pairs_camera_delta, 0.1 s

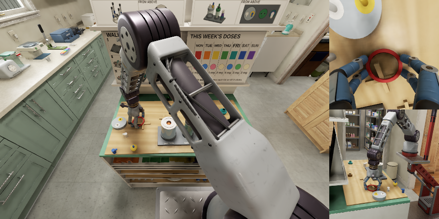R -177 74 796, 0 68 73, 26 -71 66, 68, tips 18 -42 146, 18 42 146, -18 44 146, -18 -44 146. Base. Head 0 47. Camera 657, 0 -68 -73

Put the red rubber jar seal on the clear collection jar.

position x=+1 y=-2 z=-3 rotation rx=-0.2 ry=+0.0 rz=+0.0 grip=-15 thumb thumb_x=+0 thumb_y=+6 thumb_z=-1 index index_x=+0 index_y=-11 index_z=-1 middle middle_x=+0 middle_y=-11 middle_z=-1 ring ring_x=+0 ring_y=+11 ring_z=-1 | base forward=+0 left=+0 turn_left=+0.0
